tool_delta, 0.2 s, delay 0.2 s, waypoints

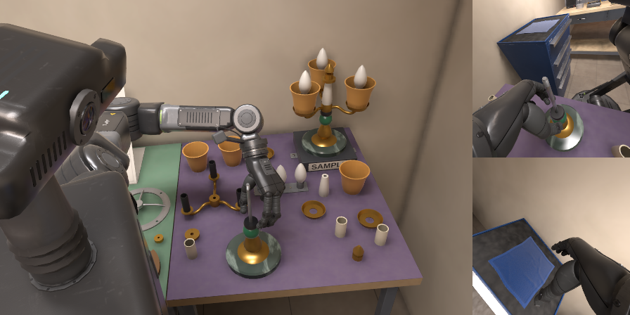R 307 300 -105, 0 100 0, 93 0 37, 96, tips 15 -12 123, 21 106 124, 4 106 125, -13 107 122, -28 104 102. L -13 671 620, -31 91 -26, -66 -2 75, 47, tips 15 -15 125, 24 -77 126, 6 -77 126, -10 -42 60, -22 -41 55. Base. Camera 811, -5 62 78, 100 8 0

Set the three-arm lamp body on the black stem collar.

R500499500501500500500 L498499462500500500504t500502500i500498500m500497500r500500504l501502504 B500500500
